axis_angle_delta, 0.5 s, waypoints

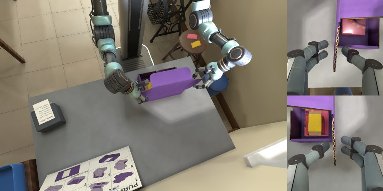R 586 -160 177, 4 51 -86, 100 -1 3, 22, tips 0 -20 145, 12 20 146, -12 20 147. L 597 133 178, 0 -51 -86, -100 2 -1, 26, tips 0 21 146, 12 -21 147, -12 -22 147. Base. Camera 811 -309 895, -28 20 -94, 30 95 11

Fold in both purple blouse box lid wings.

right position: 0.0 0.0 -0.1; rotation: -0.56 -0.17 -0.81 0.1; gripper: 0.5; thumb: 0.0 0.9 0.0; index: 0.0 -0.9 0.0; middle: 0.0 -0.9 0.0
left position: 0.0 -0.1 -0.1; rotation: -0.36 -0.82 0.44 0.1; gripper: 0.6; thumb: 0.0 -1.1 0.0; index: 0.0 1.1 0.0; middle: 0.0 0.9 0.0
